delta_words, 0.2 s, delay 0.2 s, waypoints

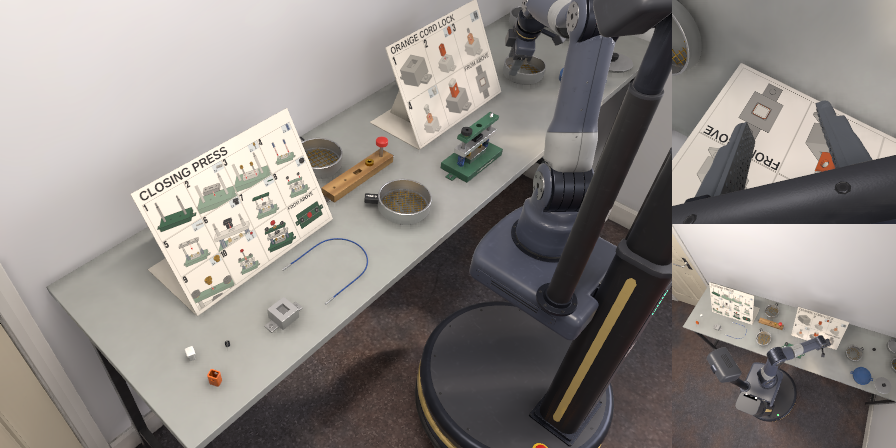R 505 867 1518, -1 93 36, -11 35 -93, 54. Base. Camera 1060, 0 71 71, 100 0 0

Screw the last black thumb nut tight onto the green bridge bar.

R away 1 B504373500
